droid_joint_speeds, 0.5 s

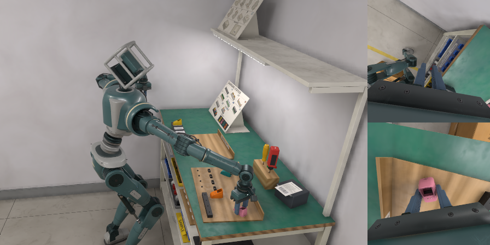R joints 89 79 -116 39 -69 73 -137, 325 -743 21, 0 0 -100, -100 -7 0, 36. L joints 139 96 -121 126 -82 107 -59, 300 399 181, 0 0 -100, 100 -3 0, 16. Torso joints 341. Base. Camera -507 -1593 997, 46 78 -42, 87 -48 5

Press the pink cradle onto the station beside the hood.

[0.20, 0.09, 0.04, 0.15, -0.21, 0.13, 0.10, 0.99, 0.00, 0.01, 0.00, 0.00, 0.00, 0.00, 0.00, 0.86, 0.000, 0.000, 0.000, 0.000]
